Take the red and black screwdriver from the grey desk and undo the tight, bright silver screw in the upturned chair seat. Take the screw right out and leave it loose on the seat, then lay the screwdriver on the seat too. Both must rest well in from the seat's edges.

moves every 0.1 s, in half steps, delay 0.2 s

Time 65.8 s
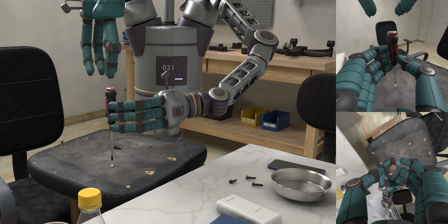C514 R452541555501600501458500591052t500458732i537539735m500539735r463539735e457406658 L460579557405507469469509595017t500529731i537476734m500484734r463493734e598532673

hold
hold
hold
R498496504 L499494501
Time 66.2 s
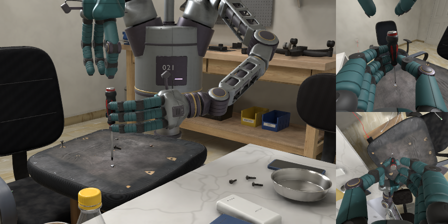C514 R452541555501600500458500591052t500458732i537539735m500539735r463539735e457406658 L460579557405507469469509595017t500529731i537476734m500484734r463493734e598532673

hold
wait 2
R500508503t500503500i500497500m500497500r500497500 L501498501
R499522501t500503499i500498499m500498499r500498499 L501498499501500501500
R500536500t500501500i500498500m500498500r500498500 L503500497
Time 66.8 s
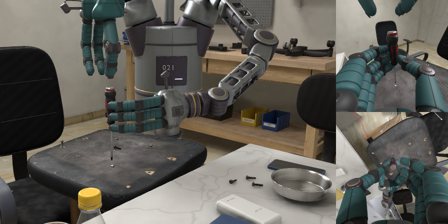C514 R452542555501600500458500591052t500459732i537538734m500538735r463538735e457406658 L460579557405507469469510595017t500529731i537476734m500484734r463493734e597532673

R500544500t500503500i500499500m500498500r500498500 L503500497
R501548501t500508498i500496499m500496499r500496499 L501500499
R501546501t500501500i500499500m500499500r500499500 L500500500
R501538501t500505499i500497500m500497500r500497500 L501502501
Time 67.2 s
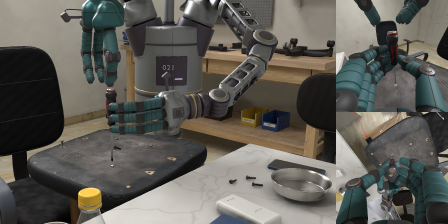C514 R451550555501600501458500591047t500461731i537537734m500536734r463536734e457412654 L460580556405507469469509595017t500529731i537476734m500484734r463493734e596533673

R501528501t500497502i500501501m500501501r500502501 L501502501
R500518503 L501500501501500499500
R501514504t500497501 L500498503
R501508504r500501500
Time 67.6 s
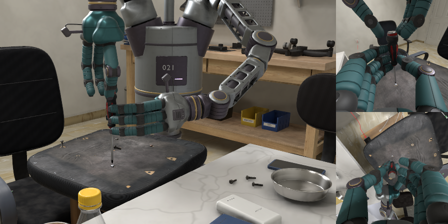C514 R451559555501600501458500591042t500464731i537535734m500534734r463534734e457416652 L460581556405507469469509595017t500529731i537476734m500484734r463493734e595533672

hold
hold
hold
hold
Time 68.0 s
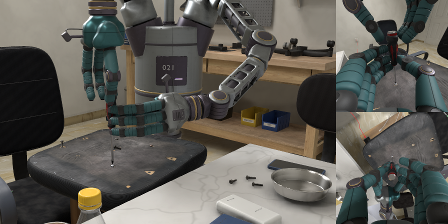C514 R452561555501600500458500591045t500462732i537535735m500535735r463536735e457416652 L460581556405508469469508595017t500529731i537476734m500484734r463493734e596533672

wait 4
L501500501
L501504501
L500504503
L500500503
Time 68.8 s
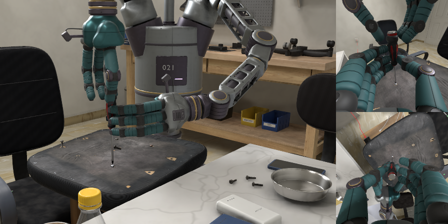C514 R452561555501600500458500591045t500462732i537535735m500535735r463536735e457416652 L461582556405508469469508595017t500529731i537476734m500484734r463493734e595533672

L501498501
hold
hold
R501500501t500503500i500497500m500497500r500497500
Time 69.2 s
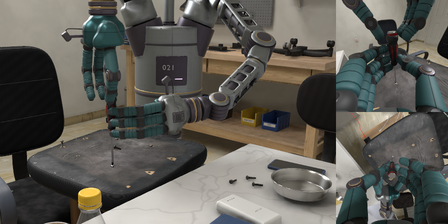C514 R452561555501600500458500591045t500462732i537535735m500535735r463536735e457416652 L461583556405507469469508595017t500529731i537476734m500484734r463493734e595533672

R501504501t500505500i500495500m500495500r500495500
R500502503i500495500m500495500r500495500
Rt500505500i500495500m500495500r500495500 L500496503
Rt500505500i500495500m500495500r500495500
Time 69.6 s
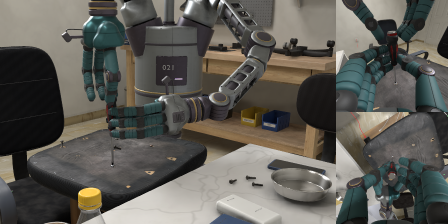C514 R452562555501600500458500591039t500465732i537532735m500532735r463532735e457417652 L461583556405508469469508595017t500529731i537476734m500484734r463493734e595533672

Rt500505500i500495500m500495500r500495500
Rt500505500i500495500m500495500r500495500
Rt500505500i500495500m500495500r500495500
Rt500505500i500495500m500495500r500495500
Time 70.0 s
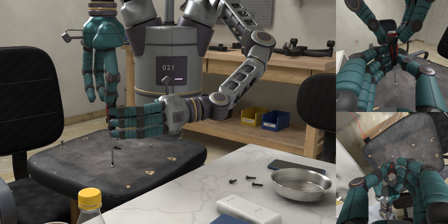C514 R451561555501600500458500591027t500470732i537526735m500526735r463527735e457416652 L460583556405508469469508595017t500529731i537476734m500484734r463493734e595533672

Rt500505500i500495500m500499500r500495500 Lt500486495r500506498
Rt500499500i500495500r500495500
Rt500499500i500495500r500495500
Ri500495500r500500499
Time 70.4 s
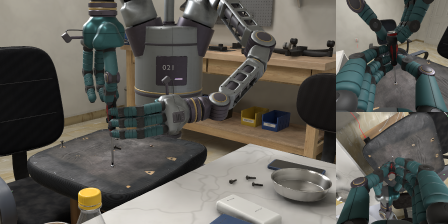C514 R451561555501600500457500591021t500475732i537520735m500524735r463522735e457416652 L460583556405508469470508595017t500529731i537476734m500484734r463493734e595533672

Ri500495500
Ri500495500
Ri500495500
Rt500501500i500499500m500499500
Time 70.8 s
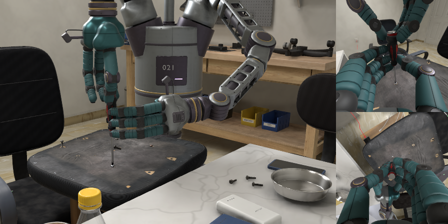C514 R451561555501600500457500591022t500473732i537515735m500524735r463521734e457416652 L461583556405508469470508595017t500529731i537476734m500484734r463492734e595533672

Rt500504499i500500499m500497499r500499500
Rt500506498i500499499m500496499r500497500
Rt500507497i500498499m500495498r500497499
Rt500507497m500495498r500496498
Rt500507497i500498499m500494498
Rt500508497i500498499r500496498
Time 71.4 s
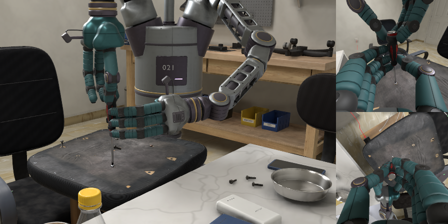C514 R451562555501600500457500590019t500476731i537510733m500523735r463521734e457417652 L460583556405508469470508595017t500529731i537476734m500484734r463492734e595533672

Rt500509497i500498499m500494498r500495499
Rt500507498m500495499r500496499
Rt500502499i500501500m500498499r500499499
Rt500499500m500501500r500501500
Rt500498500i500503501m500501500r500501500
Rt500498500i500503501m500502500r500502500
Rt500497500i500504501m500503500r500503500
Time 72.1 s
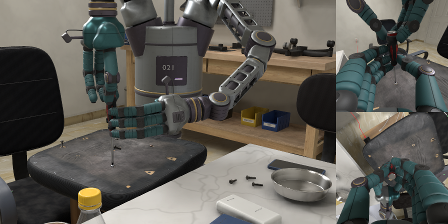C514 R451561555501600500457500590021t500475731i537511733m500524735r463522734e457416652 L461583556405508469470508595017t500529731i537476734m500484734r463492734e595533672

Rt500494500i500508500m500506500r500506500
Ri500514500
Rt500497501i500513501m500502500
Rt500499500i500510501m500499500
hold
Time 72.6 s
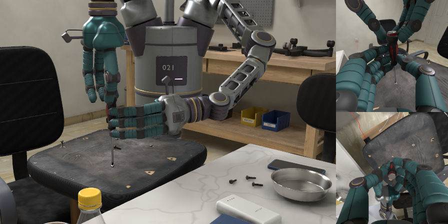C514 R452561555501600500458500591032t500469731i537521733m500530735r463527734e457416652 L460583556405508469470508595017t500529731i537476734m500484734r463492734e595533672

R504496502
R508496500
hold
hold
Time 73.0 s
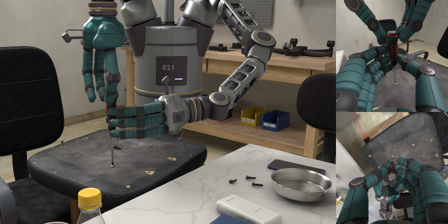C514 R452561555501600500458500591031t500469731i537528734m500528735r463528734e458417652 L460583556405508469470508595017t500529731i537476734m500484734r463492734e595533672

hold
Rt500502500i500497500r500498500
Rt500504500i500495500r500496500
hold
Rt500504500i500495500r500496500
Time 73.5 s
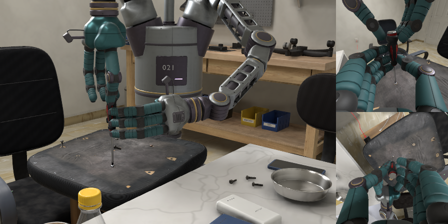C514 R452561555501600500457500591030t500471731i537526734m500528735r463527734e458417652 L461583556405508469470508595017t500529731i537476734m500484734r463492734e595533672

Rt500504500i500495500r500496500
Rt500504500i500495500r500496500
Rt500504500i500495500r500496500
Rt500500501i500495500r500496500
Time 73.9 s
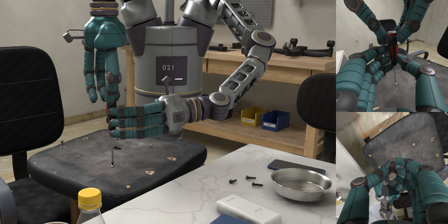C514 R453561555501600500457500591025t500475731i537520735m500528735r463522734e458417652 L461583556405508469470508595017t500529731i537476734m500484734r463492734e595533672

Rt500499500i500495500r500496500
Ri500495500r500495500
Rt500499500i500495500r500495500
Ri500495500r500494500
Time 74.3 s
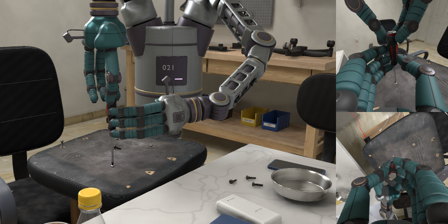C514 R453561555501600500457500591026t500475732i537514735m500529735r463519735e458417652 L461583556405508469470508595017t500529731i537476734m500484734r463492734e595533672

Ri500496500r500494500
Rr500493499
Rt500501500i500499500m500499500r500497499
Rt500505498i500498499m500496499r500496498
